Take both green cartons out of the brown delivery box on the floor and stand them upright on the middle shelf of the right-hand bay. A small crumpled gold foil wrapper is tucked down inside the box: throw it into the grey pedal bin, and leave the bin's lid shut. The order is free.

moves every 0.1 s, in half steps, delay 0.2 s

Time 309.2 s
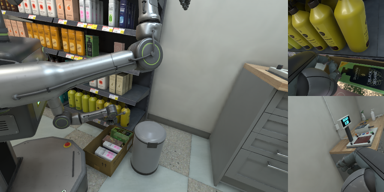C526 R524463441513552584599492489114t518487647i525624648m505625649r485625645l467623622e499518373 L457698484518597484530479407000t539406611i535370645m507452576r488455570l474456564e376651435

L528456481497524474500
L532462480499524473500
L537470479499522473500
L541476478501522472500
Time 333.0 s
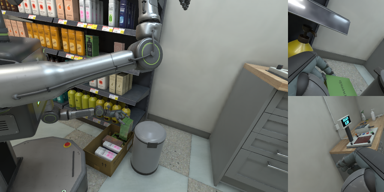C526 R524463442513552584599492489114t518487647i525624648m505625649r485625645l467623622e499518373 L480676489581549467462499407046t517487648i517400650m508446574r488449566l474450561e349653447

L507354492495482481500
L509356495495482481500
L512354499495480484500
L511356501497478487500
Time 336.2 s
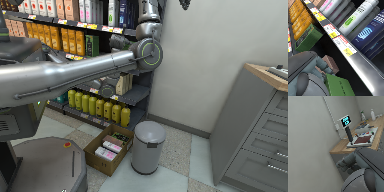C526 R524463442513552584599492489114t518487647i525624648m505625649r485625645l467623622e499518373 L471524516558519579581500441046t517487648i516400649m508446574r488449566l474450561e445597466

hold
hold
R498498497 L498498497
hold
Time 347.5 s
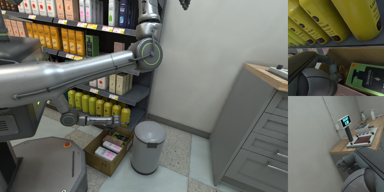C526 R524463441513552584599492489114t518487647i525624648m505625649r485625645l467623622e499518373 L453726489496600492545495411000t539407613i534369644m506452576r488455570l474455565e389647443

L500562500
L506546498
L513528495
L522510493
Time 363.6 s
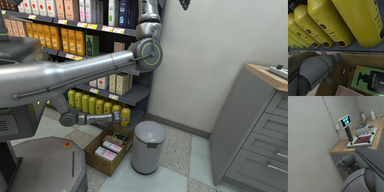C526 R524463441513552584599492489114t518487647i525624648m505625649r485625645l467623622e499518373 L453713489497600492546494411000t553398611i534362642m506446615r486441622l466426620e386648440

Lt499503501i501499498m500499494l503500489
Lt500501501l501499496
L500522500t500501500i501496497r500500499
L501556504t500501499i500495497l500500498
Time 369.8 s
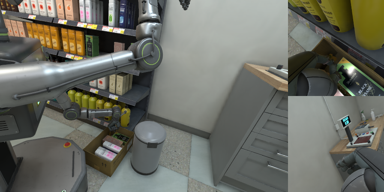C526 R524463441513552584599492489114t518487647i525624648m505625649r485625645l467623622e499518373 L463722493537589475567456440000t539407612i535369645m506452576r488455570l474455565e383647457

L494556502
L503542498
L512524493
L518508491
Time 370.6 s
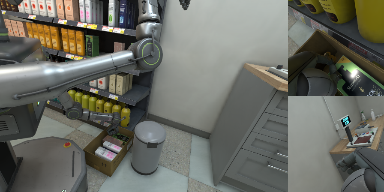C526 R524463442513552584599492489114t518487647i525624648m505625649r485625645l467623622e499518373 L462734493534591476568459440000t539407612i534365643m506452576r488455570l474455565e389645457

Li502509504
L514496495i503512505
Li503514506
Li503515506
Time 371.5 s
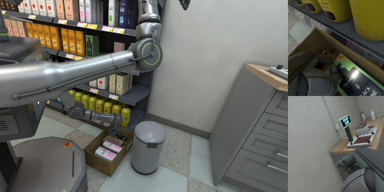C526 R524463442513552584599492489114t518487647i525624648m505625649r485625645l467623622e499518373 L464734492533592477570460441000t539407612i533360640m506452576r488455570l474455565e391644457

L516468495498504491500i503523508
L515460493i503524508
L516454495498504491500i503522508
L513448495498504491500i501521506
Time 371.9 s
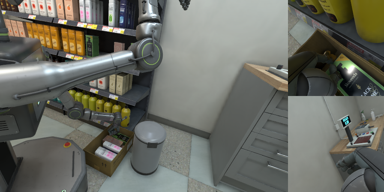C526 R524463442513552584599492489114t518487647i525624648m505625649r485625645l467623622e499518373 L465731492534591477570459442000t539407612i535367643m506452576r488455570l474455565e390645457

L512446496498504491500
R498498497 L513444495497504490500i500515503
L515448493
L513464495497504492500i500513503
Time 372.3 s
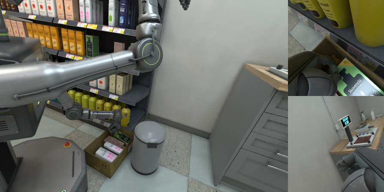C526 R524463442513552584599492489114t518487647i525624648m505625649r485625645l467623622e499518373 L466723492537590476568456442000t539407612i536374646m506452576r488455570l474455565e387646456

Li500510502
R499498498 Li500509502
L509494495i501508502
Li501508502
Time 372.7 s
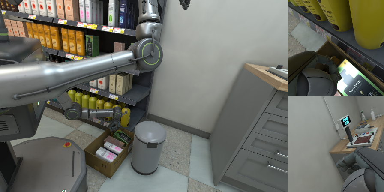C526 R524463441513552584599492489114t518487647i525624648m505625649r485625645l467623622e499518373 L466719492538589475567454442000t539407612i534374646m506452576r488455570l474455565e386646456

Li501508502
L510488490501508494500i501507502
L512478483501514494500i501507502
L514466476504522492500i501507502
L516456472506526488500i501507502
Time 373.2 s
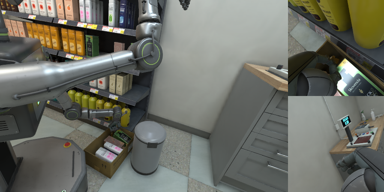C526 R524463442513552584599492489114t518487647i525624648m505625649r485625645l467623622e499518373 L467718491539589474565454440000t539407612i534371645m506452576r488455570l474455565e385647456

L517454466509532483500
L521450466510534477500
L525454463512538476500i500512504
L530458461510538474500
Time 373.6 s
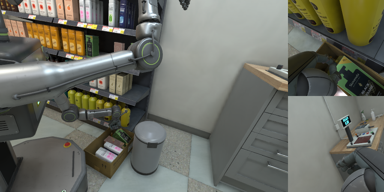C526 R524463442513552584599492490114t518487647i525624648m505625649r485625645l467623622e499518373 L468711487540588473553454429000t539407612i534366643m506452576r488455570l474455565e381649450

L532466460510538474500i502514505
L536472459510538474500
L540480456510540474500i504516506
L542488457510542474500i504517506
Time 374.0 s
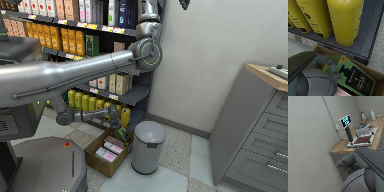C526 R524463441513552584599492490114t518487647i525624648m505625649r485625645l467623622e499518373 L472705482545585473534456417000t539407612i532364642m506452576r488455570l474455565e377651442

L544498456509542473500i503518506
L544508458508540474500
L545514460507536477500i499510503
R497498500 L543518464508534478500
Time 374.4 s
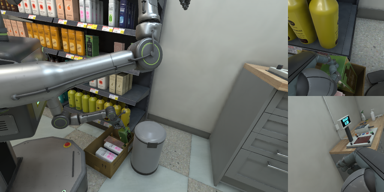C526 R524463441513552584599492489114t518487647i525624648m505625649r485625645l467623622e499518373 L480702476550582470509461408000t539407612i539377647m506452576r488455570l474455565e375651435

L543518467510530480500
R498498497 L543518471511528479500i496495499
L528500483513524477500i497490497
L507478499512520473500i498494498
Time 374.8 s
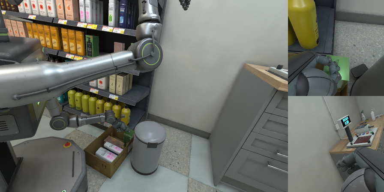C526 R524463441513552584599492490114t518487647i525624648m505625649r485625645l467623622e499518373 L487705470553578466489467406000t539407612i537381648m506452576r488455570l474455565e375651432

R499498498 L482474532514518469500i498495498
L460482562516516465500i500494498
L445500586516518462500
L438510596516518462500
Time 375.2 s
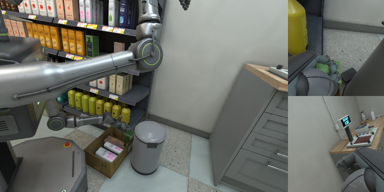C526 R524463441513552584599492490114t518487647i525624648m505625649r485625645l467623622e499518373 L487702473561572466474478406000t539407612i534372645m506452576r488455570l474455565e367653434

L445512589514516466500
L454508571512512470500
L463508557510508477500
L467506549508508481500
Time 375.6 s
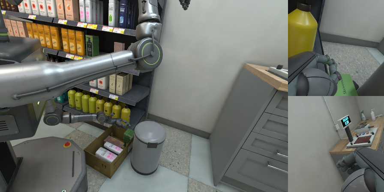C526 R524463441513552584599492489114t518487647i525624648m505625649r485625645l467623622e499518373 L479703488570562465461491408000t539407612i534369644m506452576r488455570l474455565e354653447

L475504542508506484500
L481502528
L491500515
hold
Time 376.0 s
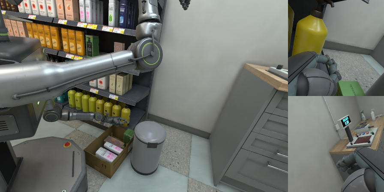C526 R524463441513552584599492489114t518487647i525624648m505625649r485625645l467623622e499518373 L474704495575556465457499409000t539407612i534369644m506452576r488455570l474455565e350652454

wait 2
Lt500501502i499500500
Lt500513515i496502501m500500502
Lt495539532i490504503m501499505r500500502l501500501
Lt487582535i488506503m501499507r500499504l501500502
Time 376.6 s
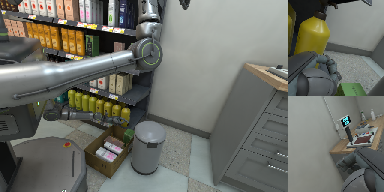C526 R524463442513552584599492489114t518487647i525624648m505625649r485625645l467623622e499518373 L474704495575556465458500409000t539410617i533369645m506452576r488455570l474455565e349652454

Lt484579521i489506502m501497509r500497507l501500502
Lt485560503m500497508r500498506l501499504
Lt491532494
Lr500499502l500499503
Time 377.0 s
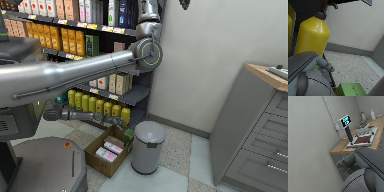C526 R524463441513552584599492489114t518487647i525624648m505625649r485625645l467623622e499518373 L474704495575556465458500409068t522498651i519376648m507449587r489453577l475455568e349652454

Lt498507498
Ll500499501
hold
hold
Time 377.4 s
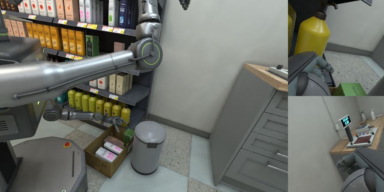C526 R524463441513552584599492489114t518487647i525624648m505625649r485625645l467623622e499518373 L474704495575556465458500409084t518513647i518376648m507448589r489452579l474454571e349652454

hold
L517510492t500497501i499507501
L533522487t500495501
L549532482i500505501
L554536481t500495500
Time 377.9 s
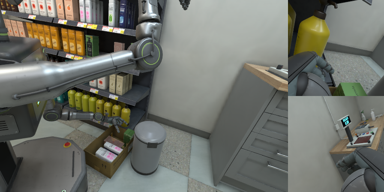C526 R524463441513552584599492489114t518487647i525624648m505625649r485625645l467623622e499518373 L476706495575556465458500409077t518510648i518382649m507448589r489452579l474453571e352652454

L552536482
L548534483i500502500
L543530484t500497500i500505500
L536526485i500501500
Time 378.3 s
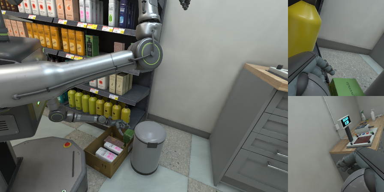C526 R524463441513552584599492489114t518487647i525624648m505625649r485625645l467623622e499518373 L485712492575556465457500410072t518505648i518384649m507448589r489452579l474453571e362652453

L524516489t500489501i500508501m500500498r500500499l501500499
L512510493t500498500i500502500m500500499r499500500l501500500
Lt500495501i500505501
Lt500488501i500511501m500500497r500500497l500500497
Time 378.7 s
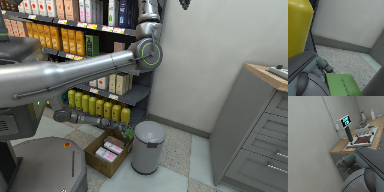C526 R524463441513552584599492489114t518487647i525624648m505625649r485625645l467623622e499518373 L489716490575556465458500409061t518498648i518391650m507448588r488452578l475453570e368651453

Lt501478500i501521500m500500496
Lt501473498i502526498m500500496r500500496l501500497
Lt501477497i502523497m500500496r500500497l501499497
Lt501473496i502526496m500500496r500500497l501499497
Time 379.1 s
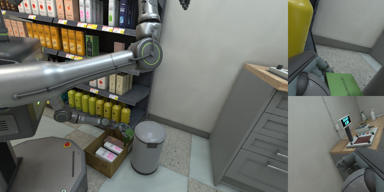C526 R524463441513552584599492489114t518487647i525624648m505625649r485625645l467623622e499518373 L489716490575556465458500409046t519488649i518400650m507448584r488452575l475453568e368651453

Lt501472495i502527495m500500496r500499497l500499497
L500494497500502500500t501471495i502528495m500500496r500499497l500499497
Lr500499497
Li501527496m500500497r500499497l500499497
hold
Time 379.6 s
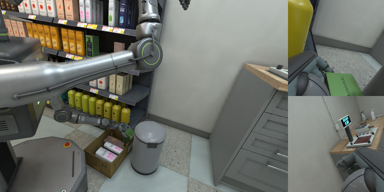C526 R524463441513552584599492489114t518487647i525624648m505625649r485625645l467623622e499518373 L489716490575556465458500409046t519488648i519402650m507447580r488452570l475452563e368651453

Lm500500497r499499498
hold
hold
L496480498i502526496m500500497r500498499l500499500
L490466497
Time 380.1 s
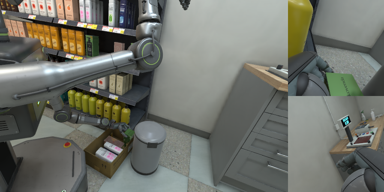C526 R524463441513552584599492489114t518487647i525624648m505625649r485625645l467623622e499518373 L489716490575556465458500409046t518488648i518402650m508446578r488450567l474451561e368651453

L486444498
R498498497 L482424504
L481408505t505470496
L481400505
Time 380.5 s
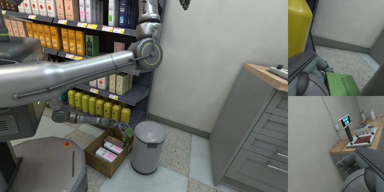C526 R524463441513552584599492489114t518487647i525624648m505625649r485625645l467623622e499518373 L488710489575556464457500410046t516488648i518402650m508446575r488449567l474450561e363652451

L481394505
L481392505
L472396499
L463400491
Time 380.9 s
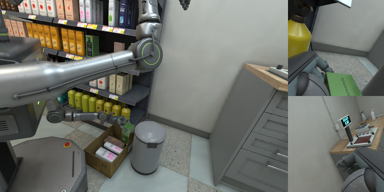C526 R524463442513552584599492490114t518487647i525624648m505625649r485625645l467623622e499518373 L485694490575556465457500410046t517488648i518402650m508446575r488449567l474450561e356653451

L451408480
L443416473
L452436477
L469462483t505470496
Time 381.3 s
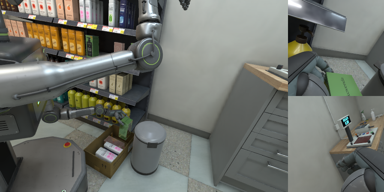C526 R524463442513552584599492490114t518487647i525624648m505625649r485625645l467623622e499518373 L478679488575556465457500409046t517488648i518402650m508446575r488449567l474450561e348653449

hold
L498494497
hold
hold
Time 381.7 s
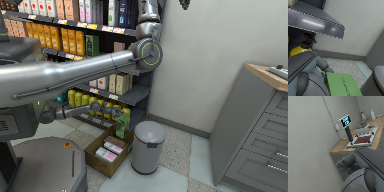C526 R524463442513552584599492489114t518487647i525624648m505625649r485625645l467623622e499518373 L474675486575556464457500410046t517488648i518402650m508446575r488449567l474450561e344653447

R498496497
R498492497 L499490498
R498484497e500490500 L499482498e501488502
R498474497e500480500 L499472498e501476502
R498464497e501470502 L500462500e501462502
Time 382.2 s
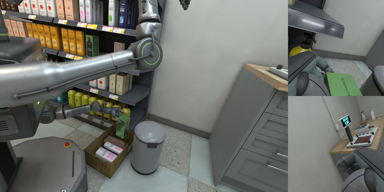C526 R524463442513552584599492489114t518487647i525624648m505625649r485625645l467623622e499518373 L474674486575556464457500410046t517488648i518402650m508446575r488449567l474450561e344653447

R498456497e501462502 L500454500e501454502
R499448496e500452500 L500444500e501448502
R499438496e500442500 L499434498e501446502
R499430496e499436498 L499428498e501444504
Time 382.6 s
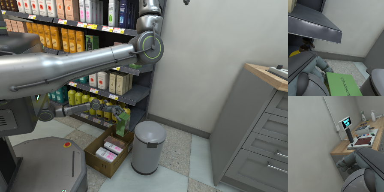C526 R524456442513552584599492489114t518487647i525624648m505625649r485625645l467623622e499511373 L474667486575556464457500410046t517488648i518402650m508446575r488449567l474450561e344646447

R498432497e499438498 L497430500e501444504
R498438497e500442500 L497436500e501444502
R498442497e500448500 L500440500e501444502
R499444496e500448500 L499442498e501444502
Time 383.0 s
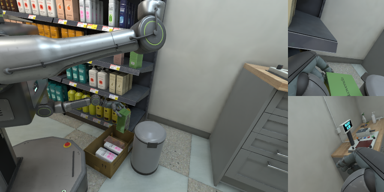C526 R524445442513552584599492490114t518487647i525624648m505625649r485625645l467623622e498501373 L474657486575556464457500410046t517488648i518402650m508446575r488449567l474450561e344637447

R499442496e500448500 L499440498t506470496e501444502
R498440497e500446500 L499438498e501444502
R498442497e500448500 L499440498e501444502
R496440495e500448500 L500438500e502444503
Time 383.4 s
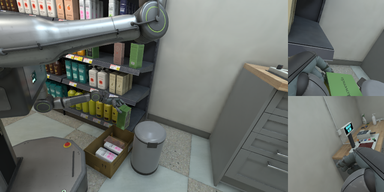C526 R524436442513552584599492489114t518487647i525624648m505625649r485625645l467623622e498491373 L474648486575556464457500410046t519488648i518402650m508446575r488449567l474450561e344628447

R498444497e502450499 L500440500e501444502
R499442496e502448499 L500438500e502444503
R499442496e500448500 L499440498t503470495e501444502
R499444496e502450499 L499442498e501444502
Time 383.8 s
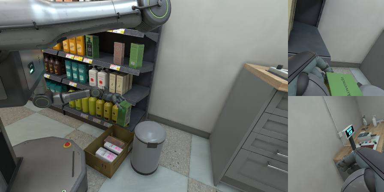C526 R524427442513552584599492489114t518487647i525624648m505625649r485625645l467623622e498482373 L474638486575556464457500410046t519488648i518402650m508446575r488449567l474450561e344619447

R496442495e500448500 L499440498e501444502
R496444495e500450500 L499442498e501444502
R498442497e500446500 L499438498e501444502
R498442497e500448500 L499440498e501444502
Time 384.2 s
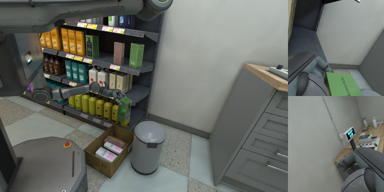C526 R524418442513552584599492489114t518487647i525624648m505625649r485625645l467623622e498473373 L474629486575556464457500410046t519488648i518402650m508446575r488449567l474450561e344609447

R499442496e500448500 L499440498e501444502
R499442496e500448500 L499440498e501444502
R499442496e500448500 L499440498e501444502
R499442496e500448500 L499440498e501444502
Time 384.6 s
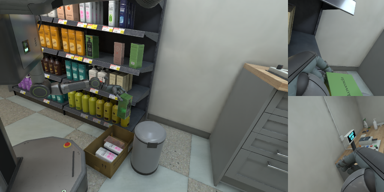C526 R524409442513552584599492489114t518487647i525624648m505625649r485625645l467623622e498464373 L474620486575556464457500410046t519488648i518402650m508446575r488449567l474450561e344600447

R496444495e500450500 L497442500e501444502
R496444495e500448500 L497440500e501444502
R496444495e500450500 L499440498e502444503
R498442497e500448500 L499438498e502444503
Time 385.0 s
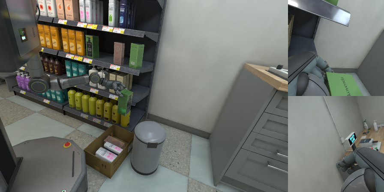C526 R524400442513552584599492489114t518487647i525624648m505625649r485625645l467623622e498455373 L474611486575556464457500410046t519488648i518402650m508446575r488449567l474450561e344591447

R499440496e500446500 L499438498e504444502
R499440496e500446500 L499438498e502444503
R499444496e502450499 L499442498e502444503
R496452495e503458500 L499450498e503444500
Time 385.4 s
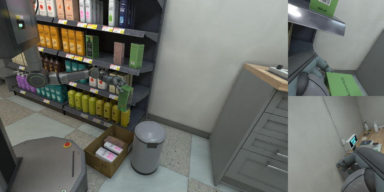C526 R524391442513552584599492489114t518487647i525624648m505625649r485625645l467623622e498446373 L474602486575556464457500410046t519488648i518402650m508446575r488449567l474450561e344582447

R498462497e504466502 L499458498e503450500
R498472497 L499470498t502471496e504464499
R499482496 L499480498e503480500
hold
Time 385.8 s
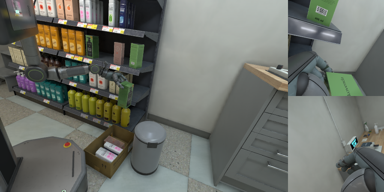C526 R524384442513552584599492489114t518487647i525624648m505625649r485625645l467623622e499439373 L474595486575556464457500410046t518488648i518402650m508446575r488449567l474450561e344574447

hold
hold
L496488498500498497500
L482470504496488488500
L469450509492476481500
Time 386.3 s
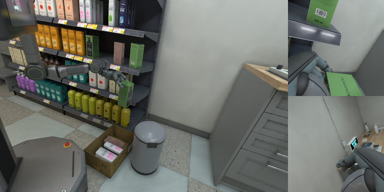C526 R524383442513552584599492489114t518487647i525624648m505625649r485625645l467623622e499438373 L474595486575556464457500410046t517488648i518402650m508446575r488449567l474450561e344573447

L454430513491468472500
L447422516491462472500
L441416518493460472500
L436412522493456475500t505471496
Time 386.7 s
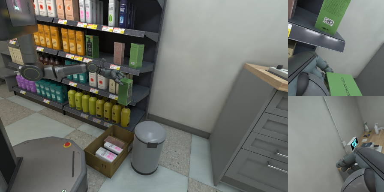C526 R524383442513552584599492490114t518487647i525624648m505625649r485625645l467623622e499438373 L470587488584546472469500405046t517488648i518402650m508446575r488449567l474450561e338573441

L431412526497454480500
L429414530498452484500
L431418531499450488500
L430422534501450492500
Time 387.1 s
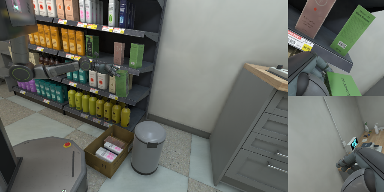C526 R524383442513552584599492489114t518487647i525624648m505625649r485625645l467623622e499438373 L460573493594535492492499400046t517488648i518402650m508446575r488449567l474450561e332572431

L430424534501448494500
L430430537502448496500
L431432536500448497500
L433436534500448500500
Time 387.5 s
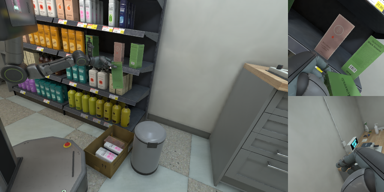C526 R524383442513552584599492489114t518487647i525624648m505625649r485625645l467623622e499438373 L448561500593531518519499402046t517488648i517402649m508446575r488449567l474450561e333572423

L436438535500448500500
L436442535498448501500
L439442532498448501500
L441444531500448503500
